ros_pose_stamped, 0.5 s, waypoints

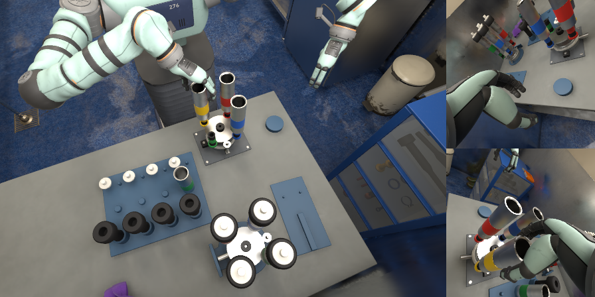R 457 11 1040, 0 0 -100, 71 71 0, 60, tips 12 3 104, 20 75 105, 5 75 105. L 503 358 1002, 0 0 -100, -71 71 0, 43, tips 13 -11 104, 20 -67 105, 5 -67 105. Base. Camera 878 -62 1578, -40 13 -91, 35 94 -2
right_pose: {position: {x: 0.4570, y: 0.0109, z: 1.0399}, orientation: {x: -0.383, y: -0.924, z: -0.001, w: 0.001}}
right_gripper: {position: 0.0600}
right_thumb: {thumb_x: 0.0124, thumb_y: 0.0027, thumb_z: 0.1042}
right_index: {index_x: 0.0199, index_y: 0.0753, index_z: 0.1054}
right_middle: {middle_x: 0.0048, middle_y: 0.0755, middle_z: 0.1050}
left_pose: {position: {x: 0.5027, y: 0.3580, z: 1.0023}, orientation: {x: 0.381, y: -0.924, z: 0.002, w: 0.000}}
left_gripper: {position: 0.0435}
left_thumb: {thumb_x: 0.0130, thumb_y: -0.0112, thumb_z: 0.1041}
left_index: {index_x: 0.0204, index_y: -0.0674, index_z: 0.1052}
left_middle: {middle_x: 0.0053, middle_y: -0.0672, middle_z: 0.1052}
base: {forward: 0.0000, left: 0.0000, turn_left: 0.000}

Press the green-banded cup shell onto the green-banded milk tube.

right_pose: {position: {x: 0.4963, y: -0.0168, z: 1.0702}, orientation: {x: -0.368, y: -0.930, z: 0.001, w: 0.002}}
right_gripper: {position: 0.0687}
right_thumb: {thumb_x: 0.0127, thumb_y: -0.0021, thumb_z: 0.1041}
right_index: {index_x: 0.0200, index_y: 0.0794, index_z: 0.1053}
right_middle: {middle_x: 0.0048, middle_y: 0.0800, middle_z: 0.1046}
left_pose: {position: {x: 0.5021, y: 0.3580, z: 1.0022}, orientation: {x: 0.381, y: -0.924, z: 0.002, w: 0.000}}
left_gripper: {position: 0.0436}
left_thumb: {thumb_x: 0.0134, thumb_y: -0.0112, thumb_z: 0.1041}
left_index: {index_x: 0.0204, index_y: -0.0675, index_z: 0.1051}
left_middle: {middle_x: 0.0052, middle_y: -0.0669, middle_z: 0.1052}
base: {forward: -0.0003, left: 0.0001, turn_left: 0.000}
